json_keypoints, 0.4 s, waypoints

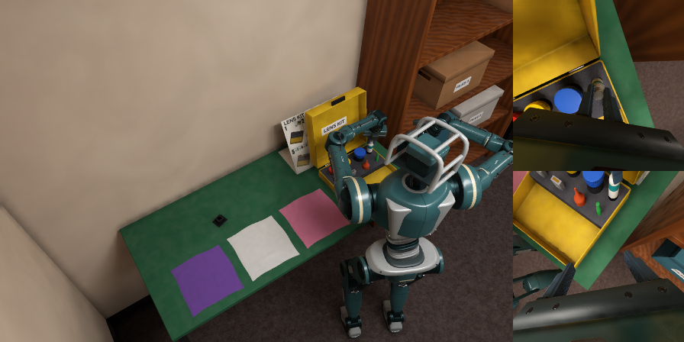R 445 -194 176, 12 42 -90, 96 -27 0, 90. L 569 -30 124, 19 -3 -98, -20 -98 -1, 17. Base. Camera -903 611 1764, 64 -2 -77, -11 -99 -7
{"right": {"points": [430.6, -244.4, 283.6, 392.5, -179.2, 175.4, 498.2, -209.0, 175.9]}, "left": {"points": [545.7, -27.1, 242.2, 564.9, -48.4, 124.3, 572.4, -12.3, 124.7]}, "base": [0.0, 0.0, 0.000]}

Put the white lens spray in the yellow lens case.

{"right": {"points": [430.6, -244.5, 283.5, 392.4, -179.3, 175.3, 498.1, -209.1, 175.8]}, "left": {"points": [545.8, -26.9, 238.3, 565.6, -46.1, 120.4, 572.2, -14.5, 120.8]}}
